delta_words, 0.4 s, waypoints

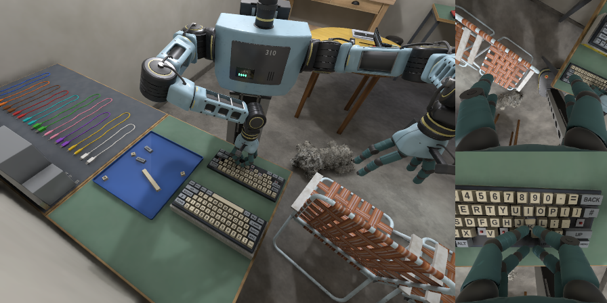R 96 647 495, -7 100 -5, -88 -4 46, 4, tips 19 -10 131, 19 10 131, -19 10 131, -19 -10 131. L 416 390 286, 0 100 0, -99 0 13, 112, tips 19 66 131, 19 -66 131, -19 -66 131, -19 66 131. Base. Camera 688, 4 77 64, 100 -6 0

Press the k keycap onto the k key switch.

R down 2 near 1 tipaway 0 close 4t500506499i500492498m500492498r500508498 L right 0 tipaway 0 B500500500
